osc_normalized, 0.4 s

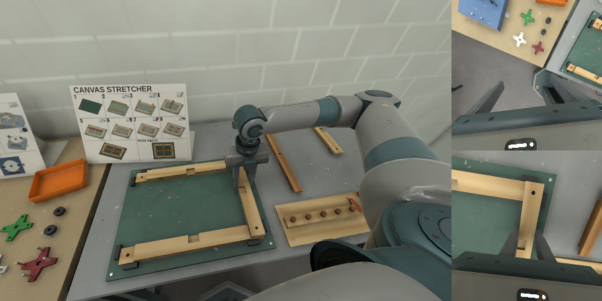R 426 -240 29, -3 1 -100, -26 -97 0, 39. L 340 433 302, 0 -1 -100, 28 -96 0, 128. Base. Head -25 46. Camera 127 -33 565, 63 -29 -72, -42 -91 0

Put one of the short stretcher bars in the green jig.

[-0.004, 0.000, -0.031, -0.015, -0.031, 0.002, 0.54, 0.000, 0.000, 0.000, 0.000, 0.000, 0.000, -1.00, 0.000, 0.000, 0.000, 0.000, 0.000]
